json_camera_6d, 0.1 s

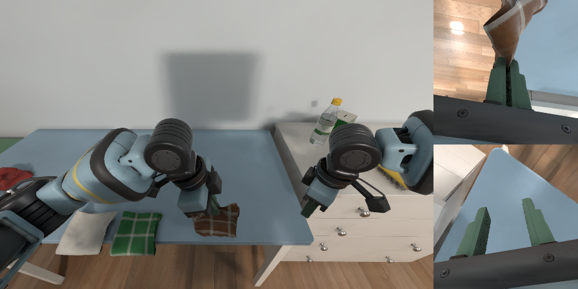R 249 165 437, -1 77 64, -70 45 -55, 40. L -5 154 393, 34 73 59, 6 -65 76, 3. Base. Head 0 40. Camera 1340, 0 -77 -64
{"right": {"position": [0.249, 0.165, 0.437], "rotation": [0.714, 0.454, -0.533, -0.700, 0.455, -0.550], "gripper": 0.040}, "left": {"position": [-0.005, 0.154, 0.393], "rotation": [-0.939, 0.219, 0.267, 0.065, -0.649, 0.758], "gripper": 0.003}, "base": [0.000, 0.000, 0.000], "head": [0.001, 0.698]}

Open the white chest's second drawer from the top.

{"right": {"position": [0.249, 0.165, 0.437], "rotation": [0.714, 0.454, -0.533, -0.700, 0.455, -0.550], "gripper": 0.040}, "left": {"position": [-0.005, 0.154, 0.394], "rotation": [-0.939, 0.219, 0.266, 0.064, -0.648, 0.759], "gripper": 0.000}, "base": [0.000, -0.002, 0.000], "head": [0.000, 0.698]}
